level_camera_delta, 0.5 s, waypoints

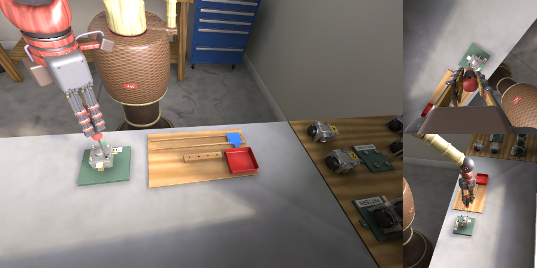R -218 350 294, -4 100 0, -73 -3 68, 31. Camera 601, 10 77 63, 99 -13 0

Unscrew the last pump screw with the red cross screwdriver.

R502503503501359500491
